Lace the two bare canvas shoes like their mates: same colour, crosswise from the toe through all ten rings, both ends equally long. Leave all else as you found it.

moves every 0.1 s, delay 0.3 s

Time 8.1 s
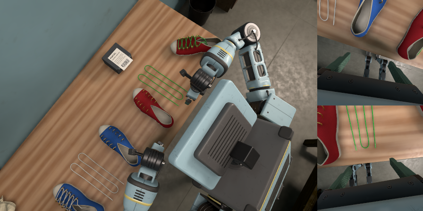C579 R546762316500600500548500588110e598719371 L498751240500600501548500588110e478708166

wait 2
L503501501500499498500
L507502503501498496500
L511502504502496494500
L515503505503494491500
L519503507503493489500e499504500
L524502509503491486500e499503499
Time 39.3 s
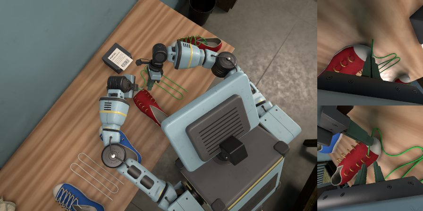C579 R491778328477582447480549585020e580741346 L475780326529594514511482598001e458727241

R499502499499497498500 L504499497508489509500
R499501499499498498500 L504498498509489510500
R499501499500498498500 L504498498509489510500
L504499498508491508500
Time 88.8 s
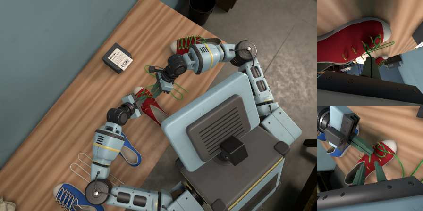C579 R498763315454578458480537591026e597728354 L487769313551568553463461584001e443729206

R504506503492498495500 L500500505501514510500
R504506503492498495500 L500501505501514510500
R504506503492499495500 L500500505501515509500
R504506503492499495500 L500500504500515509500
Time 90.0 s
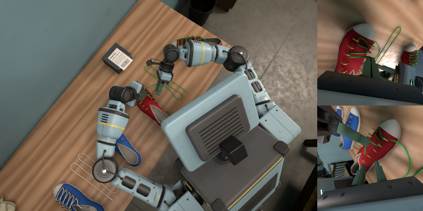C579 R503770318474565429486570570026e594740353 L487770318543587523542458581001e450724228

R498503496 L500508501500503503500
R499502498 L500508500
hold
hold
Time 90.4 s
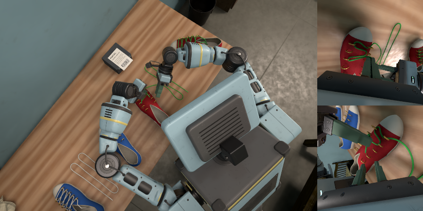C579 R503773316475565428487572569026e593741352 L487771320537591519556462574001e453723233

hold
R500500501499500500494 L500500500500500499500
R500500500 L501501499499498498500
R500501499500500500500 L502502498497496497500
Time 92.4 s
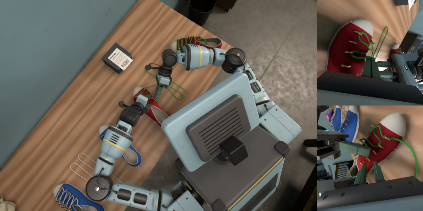C579 R502775314474564427488573568020e592743352 L492774315535571560530430565001e444729210

hold
hold
R500501500500502501489
R499502499500504504500
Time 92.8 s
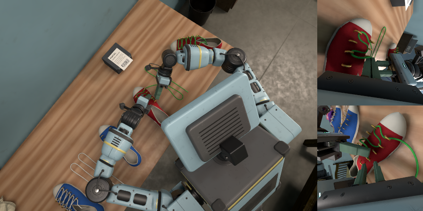C579 R502775314474564427488573568020e592743352 L492774315535568565529427562001e444730208

R499504497501508507500 L500500500
R498504496501511509500
R499504496500511509500e522505506
R499503497500509508500
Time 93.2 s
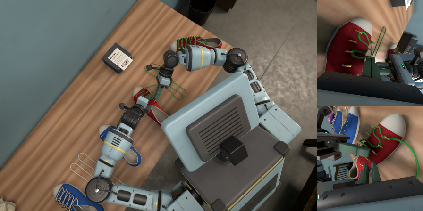C579 R501776313468563429488572568009e594744352 L492774315535568565529427562001e444730208

R498503497500506505500
R497503496500503503500
R497504496
R497504497
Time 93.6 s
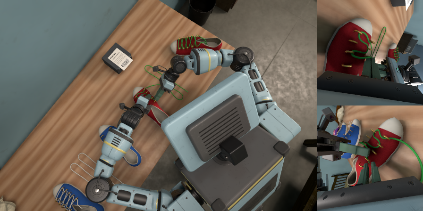C579 R501777311451558435489570571009e603746355 L492774315535568565529427562001e444730208

hold
R500501499
R500501499500500500491
hold
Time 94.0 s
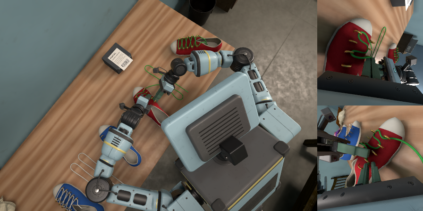C579 R500779310448557436489570571009e604748354 L492774315535568565529427562001e444730208

hold
hold
hold
hold
L500500500500500500510
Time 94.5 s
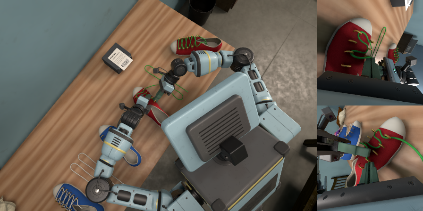C579 R500779310448557436489570571002e604748354 L492774315534568565529427562001e444730208

L500500500500500500507
hold
hold
L498498498
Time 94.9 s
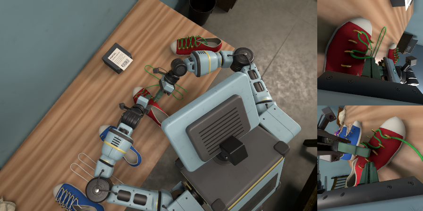C579 R500779310448557436489570571002e604748354 L492774315534568565529427562007e444730208

L496493493499500500500
L492490488496502500500
L489490485492506499500
L487491482489509499521
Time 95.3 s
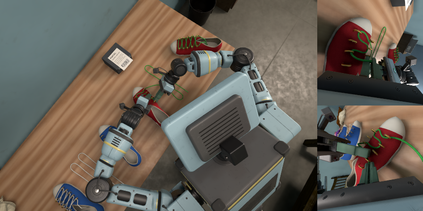C579 R500779310448557436489570571002e604748354 L492773315534568565529427562006e444730208

L487491480487510499500
L487496481486510498500
L489505483488509498500e501497505
L493512487491508499500
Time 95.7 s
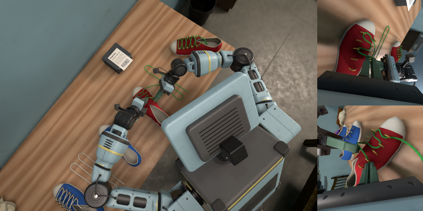C579 R500779310448557436489570571002e604748354 L488770309539573556532432566006e443728204

L497515493494505500500
L501515499496502500500
L503511502
L503507502
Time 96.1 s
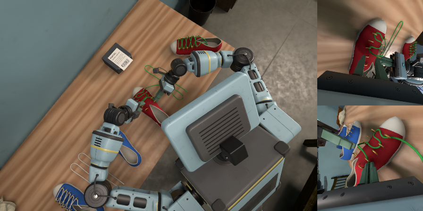C579 R500779310448557436489570571002e604748354 L483769301547581536541444572027e443727205

L502503501
hold
hold
L500500501500500500473
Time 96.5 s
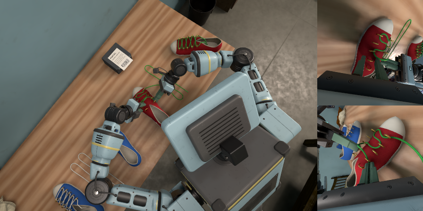C579 R500779310448557436489570571002e604748354 L484775300548582531543447573027e444729207

hold
hold
R500501501
R501501502500500499500
R502501502500498497500
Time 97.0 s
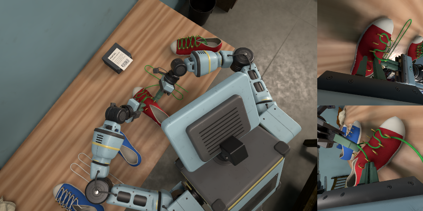C579 R500779310448557436489570571002e604748354 L484775301548582531543447573018e444729208

R505502501500495493500
R508502501499493490500
R509501500498491488500
R510501499498490487500
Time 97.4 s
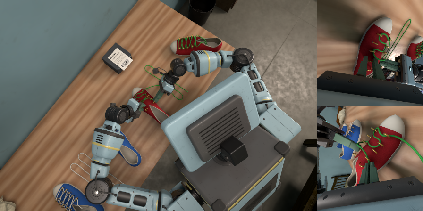C579 R500779309450557435489570570003e603748354 L484775301548582531543447573016e444729208

R512498498497492489500
R515495498494497492500
R519494496492501493500
R523496492491503493500e518503505
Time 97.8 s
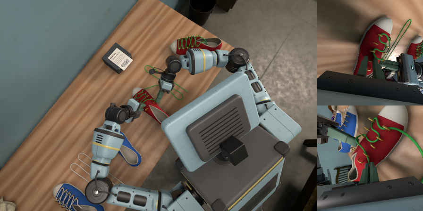C579 R504779309469562428492574567003e597745353 L484775301548582531543447573015e444729208

R522497489490504494500e521503505
R520498489491504495500
R516499491493503496500
R511500493495501497500
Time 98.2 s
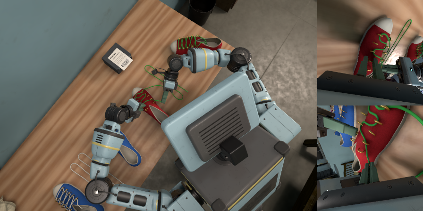C579 R512777307477557422501581559003e601746354 L484775301548582531543447573015e444729208

R505500496497500498500 L500500499500500500512
hold
hold
hold
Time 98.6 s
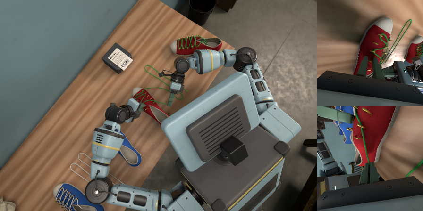C579 R519777303476550417509586550003e608748355 L484775301548582531543447573015e444729208

L498496499
R500500500 L495490497
L501482498501498502493
L515474502502494506500
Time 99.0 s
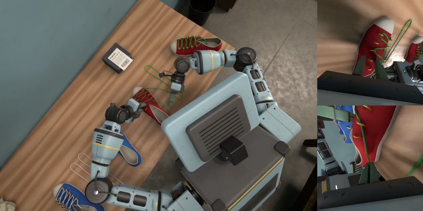C579 R519777302477549416510587549003e608748355 L484775300548582531543447573027e444729207

L528474505502490509500e504471504
L534482506502488511500
L535493507502488512500
L535504507503488511500
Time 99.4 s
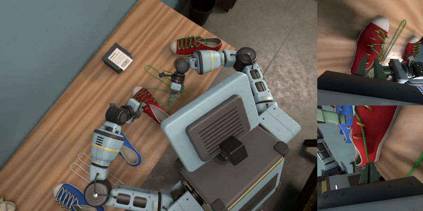C579 R519777302477549416510587549003e608748355 L486768300543584534542448574020e444725206

L532513506503489510500
L526518505502491508497
L517517505501493505500
L508513504
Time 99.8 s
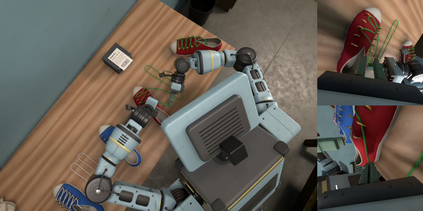C579 R519777302477549416510587549003e608748355 L501764303521588543537452580020e448712214

R500500500 L502508503e503499506
Le502497502
hold
hold
